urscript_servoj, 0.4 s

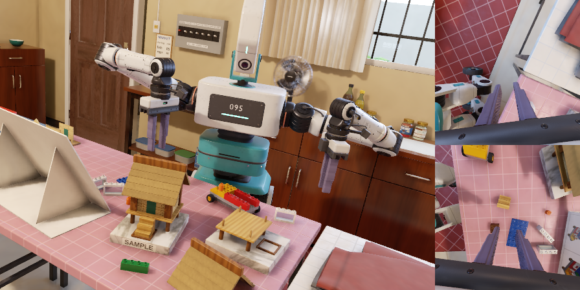R joints 132 53 -110 120 -61 91 1, 355 -216 952, 0 0 -100, 89 -46 0, 36. L joints 55 80 -30 131 103 -113 -24, 301 346 908, 0 0 -100, 97 26 0, 27. Torso joints 242. Base. Camera 1480 187 1371, -94 -17 -31, -21 97 13
servoj([2.3035, 0.9226, -1.9121, 2.0980, -1.0709, 1.5847, 0.0110]) # right
rq_move(182) # right
servoj([0.9668, 1.3970, -0.5201, 2.2850, 1.8001, -1.9788, -0.4263]) # left
rq_move(200) # left
set_torso([0.242])
set_base([0.000, 0.000, 0.0000])

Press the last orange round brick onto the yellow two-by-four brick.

servoj([2.3016, 0.9169, -1.9121, 2.0942, -1.0708, 1.5843, 0.0120]) # right
servoj([0.9633, 1.4073, -0.5172, 2.2883, 1.8031, -1.9712, -0.4310]) # left
set_base([0.000, 0.000, -0.0284])
